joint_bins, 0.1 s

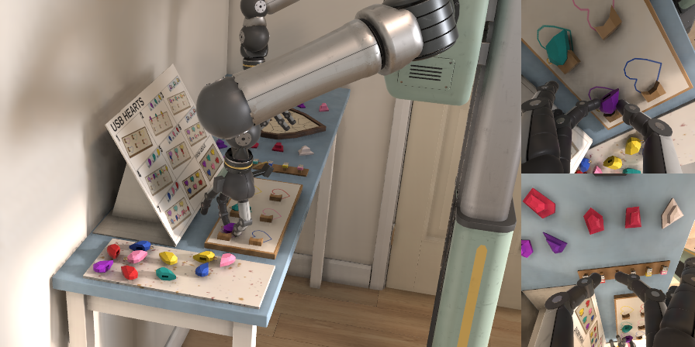R joints 78 60 -102 98 -67 0 -52, 466 -331 893, -6 14 -99, -100 1 7, 19, tips 0 -19 145, 23 103 129, 0 18 146, -23 96 135. L joints 67 33 -101 109 -68 -29 118, 410 107 836, 8 -6 -100, -73 68 -10, 21, tips 0 21 145, 23 -78 145, 0 -18 146, -23 -78 145. Torso joints 838. Base. Camera 77 1500 1669, 17 -88 -44, -97 -22 5

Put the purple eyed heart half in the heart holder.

128 128 128 128 128 128 128 41 128 128 128 128 128 128 128 128 128 128 128 128 128 128 128 128 128 128 128 15 128 132 129 128 128 128 128 123 130 128 128 128 128 128 128 128
